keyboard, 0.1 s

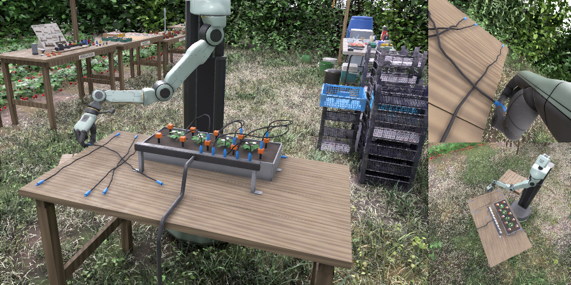R -619 756 1749, -2 100 -5, -40 -5 -92, 0, tips 23 42 128, 25 67 130, 8 54 76, -13 52 67. Base. Camera 1507, 1 38 93, 100 -3 0

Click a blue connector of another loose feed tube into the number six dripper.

> f2
